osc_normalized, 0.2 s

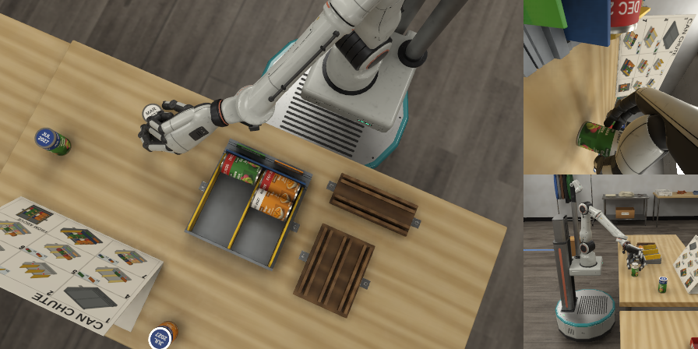R 468 -409 64, -15 -85 -50, 98 -18 0, 59, tips 21 25 177, 34 104 179, 9 106 178, -14 57 94, -31 56 85. Base. Camera 669 -35 1220, -15 -6 -99, -40 92 1

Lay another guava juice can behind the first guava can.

[-0.005, -0.006, -0.029, -0.009, -0.007, -0.003, 0.27, 0.001, 0.016, 0.000, 0.000, -0.029, 0.000, 0.000, -0.021, 0.000, 0.000, 0.000, 0.000, 0.000, 0.000, 0.000, 0.000, 0.000, 0.000]
